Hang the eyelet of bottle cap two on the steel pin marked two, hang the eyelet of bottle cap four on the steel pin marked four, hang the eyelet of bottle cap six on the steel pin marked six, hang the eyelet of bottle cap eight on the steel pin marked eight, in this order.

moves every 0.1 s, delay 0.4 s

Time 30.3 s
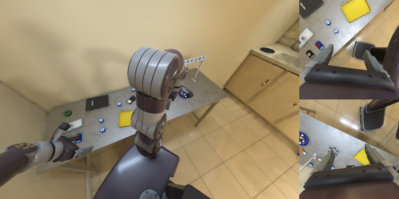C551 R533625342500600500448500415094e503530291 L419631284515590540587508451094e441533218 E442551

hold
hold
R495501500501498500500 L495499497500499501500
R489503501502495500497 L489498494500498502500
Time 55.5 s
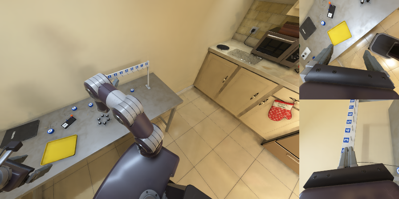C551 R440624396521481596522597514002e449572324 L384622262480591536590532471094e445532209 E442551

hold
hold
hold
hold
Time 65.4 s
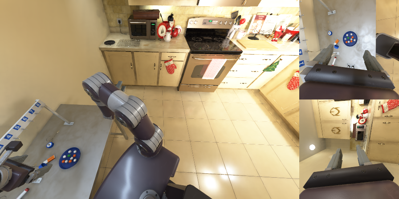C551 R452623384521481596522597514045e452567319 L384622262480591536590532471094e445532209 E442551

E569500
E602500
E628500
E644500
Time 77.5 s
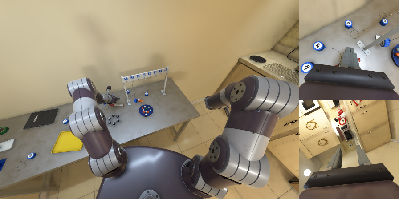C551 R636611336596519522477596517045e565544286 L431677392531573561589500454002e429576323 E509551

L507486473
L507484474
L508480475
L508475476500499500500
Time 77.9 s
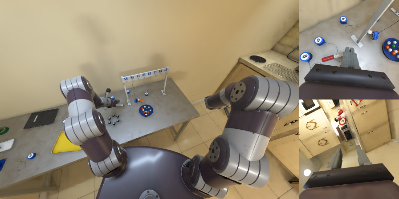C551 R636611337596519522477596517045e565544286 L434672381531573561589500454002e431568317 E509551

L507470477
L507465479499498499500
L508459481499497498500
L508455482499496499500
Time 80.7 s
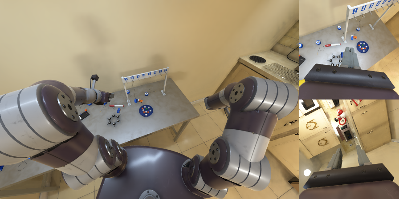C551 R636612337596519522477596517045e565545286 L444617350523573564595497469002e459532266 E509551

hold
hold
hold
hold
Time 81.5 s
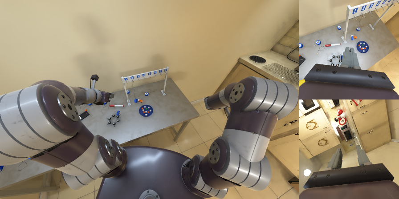C551 R636612337596519522477596517045e565545286 L444617350523573564595497469002e459532265 E509551

hold
hold
hold
hold
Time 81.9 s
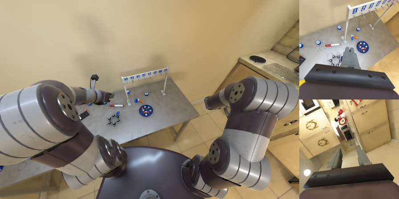C551 R636612337596519522477596517045e565545286 L444617350523573564595497469002e459532265 E509551

hold
hold
hold
hold
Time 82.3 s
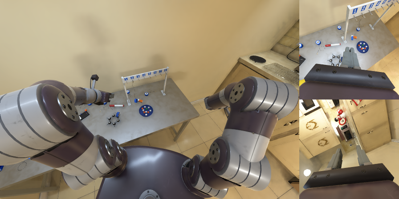C551 R636612337596519522477596517045e565545286 L444617350523573564595497469002e459532265 E509551

hold
hold
hold
hold
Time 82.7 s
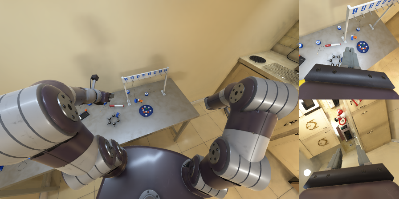C551 R636612337596519522477596517045e565545286 L444617350523573564595497469002e459532265 E509551

hold
hold
L497502499500500502500
L489511499498503509500
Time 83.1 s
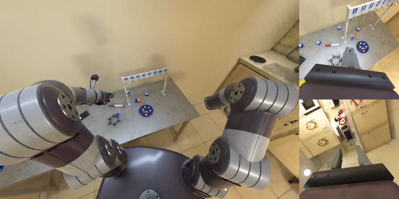C551 R636612337596519522477596517045e565545286 L444617350523573564595497469002e459532265 E509551

L477521499496507520500
L466524502495510532500
L461519506495513540500
L462509512497515545500
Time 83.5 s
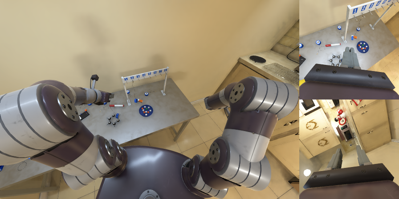C551 R636612337596519522477596517045e565545286 L444617350523573564595498469002e459533266 E509551

L467499518500516546500
L474490525503517545500e498504514
L483482531506519542500e499505515
L493477534508519536500e499505513
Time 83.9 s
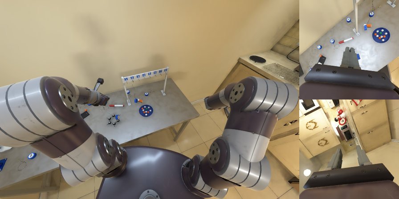C551 R636611337596519522477596517045e565545286 L431626351499582557583533454002e456533271 E509551

L502477530508517526500e500505510
L505484519506511515500e500502507
hold
hold
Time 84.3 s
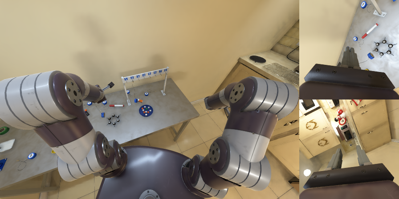C551 R636611337596519522477596517045e565545286 L419623362466568564533573440002e455534278 E509551

L500499499
hold
L500499499
L503499499501501501500
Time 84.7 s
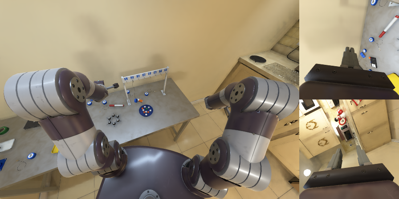C551 R636611337596519522477596517045e565545286 L420617370462553575504582444002e455535281 E509551

L506499500501502501500
L511499501502504501500
L516499501504505501500
L523500502506507501500
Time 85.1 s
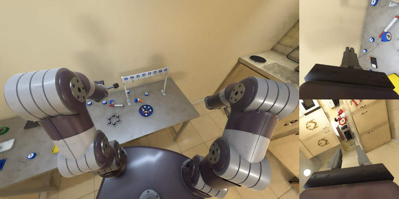C551 R636611337596519522477596517045e565545286 L420617371462553576504583444002e455535281 E509551

L529500502507509500500
L535500504508511500500
L540501505509512499500
L547501506511515498500
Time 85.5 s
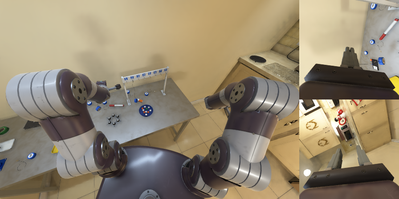C551 R636611337596519522477596517045e565545286 L425617371465550579500584446002e455536281 E509551

L553501506512517496500
L557502507513518494500
L558502507514519492500
L556502508515520490500
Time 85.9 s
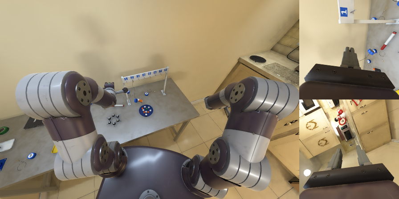C551 R636611337596519522477596517045e565545286 L439617373476541588493590457002e457537282 E509551

L554504509514520488500
L548505512513518487500
L541506513512516487500
L534506512511514488500
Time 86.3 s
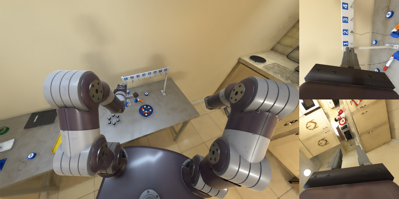C551 R636611337596519522477596517045e565545286 L462618376501524597492597476002e460542290 E509551

L528506512510511489500
L522506511508509491500
L516505511507507492500
L509505511506505494500
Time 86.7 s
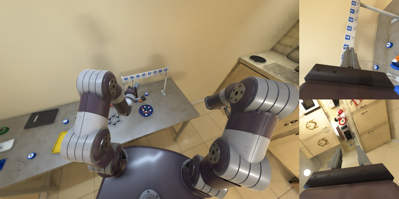C551 R636611337596519522477596517045e565545286 L483620381528503596506600495002e464552305 E509551

L504505510504503496500
L500503508502501498500
L498502506501500499500
hold
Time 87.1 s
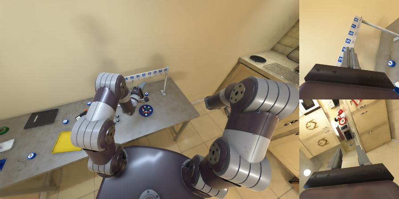C551 R636611337596519522477596517045e565545285 L493623386540487591520598505002e466564316 E509551

hold
L499499499
hold
hold
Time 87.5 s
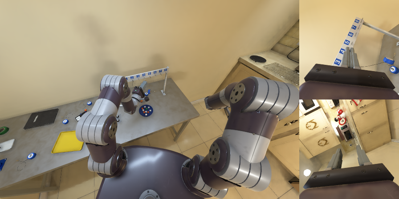C551 R636611337596519522477596517045e565545285 L494625390542482589524597508002e467569320 E509551

hold
L500499500
L499498501
L499498503
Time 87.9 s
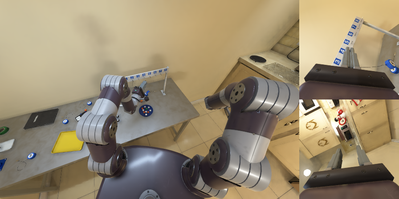C551 R636611337596519522477596517045e565545285 L494625391542482589524597508002e466569321 E509551

L499498504
L498499504
L498499503
L498499503
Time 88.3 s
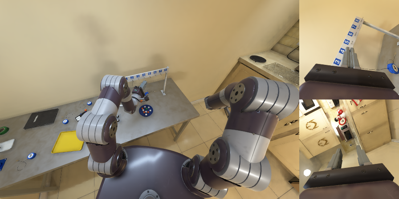C551 R636611337596519522477596517045e565545285 L494625391542482589524597508002e466569321 E509551

L497499504
L497499504
L498499503
L498499501
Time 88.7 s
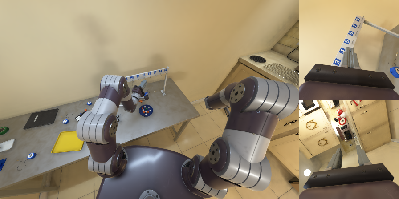C551 R636611337596519522477596517045e565545285 L493625393542482589524597508002e466569321 E509551

L498499499
L498499498
hold
hold
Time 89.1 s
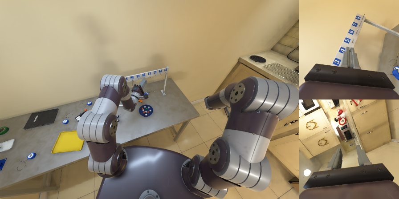C551 R636611337596519522477596517045e565545285 L493625395542482589524597508002e465570322 E509551

L499499499
hold
hold
hold
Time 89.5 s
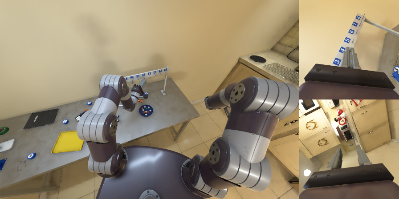C551 R636611336596519522477596517045e565545285 L492625395542482589524597508002e465570322 E509551

hold
hold
hold
L499499500
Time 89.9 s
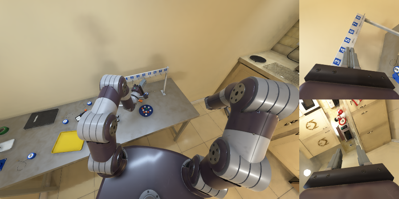C551 R636611337596519522477596517045e565545285 L492625395542482589524597508002e465570322 E509551

L498499501
L498499501
L499499501
L499499501
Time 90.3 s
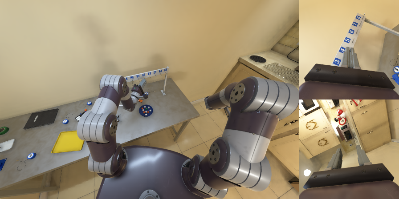C551 R636611337596519522477596517045e565545285 L492625395542482589524597508002e465570322 E509551

L499499501
L499499501501500500514
L500499500
L501499499
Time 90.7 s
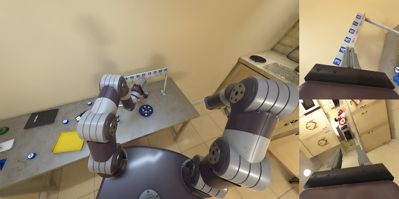C551 R636611337596519522477596517045e565545285 L492624396542482589524597508002e465570322 E509551

L502498499
L503498500
L505498500
L507497499
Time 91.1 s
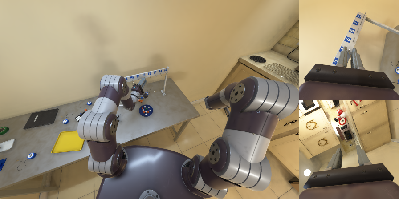C551 R636611337596519522477596517045e565545285 L492624397542481589524597509016e465570323 E509551

L509497495
L511497489500500500515
L511498481
L511499473500500500528
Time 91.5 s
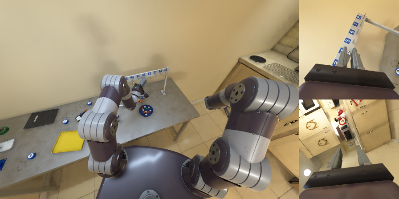C551 R636611337596519522477596517045e565545285 L493624397542481589524597509016e466570323 E509551

L509500470
L507500471
L505500478
L503500486
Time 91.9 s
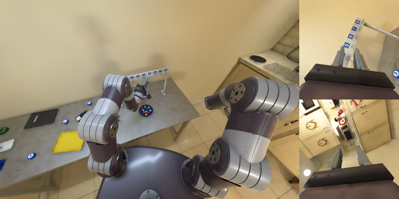C551 R636611336596519522477596517045e565545285 L498623393542482589524597509031e469569320 E509551

L501499493
hold
hold
hold
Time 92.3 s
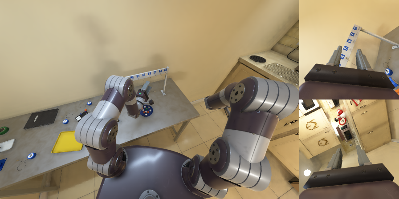C551 R636611337596519522477596517045e565545286 L501624382542482589524597509045e473567316 E509551

hold
hold
hold
L495501498500500501500
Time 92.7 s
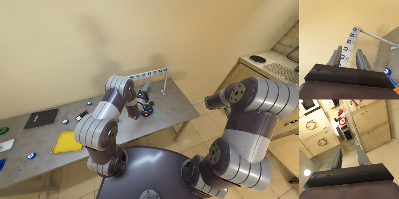C551 R636611337596519522477596517045e565545285 L501624380542482589524597509045e473567316 E509551

L490504497499499504500
L482508495499498508500
L474512494499498512500
L465517492499498516500
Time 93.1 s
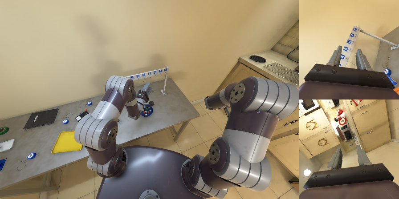C551 R636611337596519522477596517045e565545285 L501624380542481589524597509045e473567316 E509551

L458521491498499519500
L454523490497499521500
L452524490497499522503
L452525489497500523500
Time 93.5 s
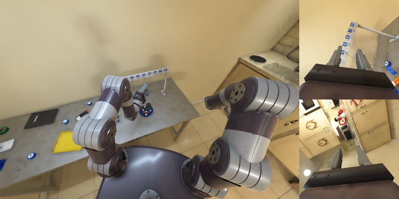C551 R636611337596519522477596517045e565545285 L494627379542487590513599508045e468567316 E509551

L452526490497501523500
L452526490497501523500
L452526490496502524500
L453526491496503524500
